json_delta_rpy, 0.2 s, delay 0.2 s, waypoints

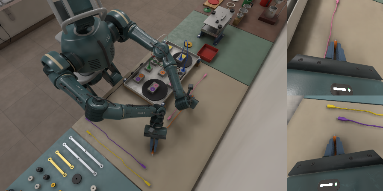R 610 -174 22, 37 -64 -68, -87 -50 0, 9. L 606 221 22, 1 74 -68, 100 0 1, 9. Base. Camera 712 -374 924, -33 40 -86, 78 63 0

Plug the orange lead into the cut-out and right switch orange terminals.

{"right": {"position": {"x": -7.8, "y": -6.3, "z": 60.0}, "rotation": {"roll": 12.0, "pitch": 6.6, "yaw": -2.2}, "grip": 0.01}, "left": {"position": {"x": -29.7, "y": -11.0, "z": 50.0}, "rotation": {"roll": -13.9, "pitch": 0.1, "yaw": 6.1}, "grip": 0.01}, "base": {"forward": -0.5, "left": -0.1, "turn_left": 0.0}}
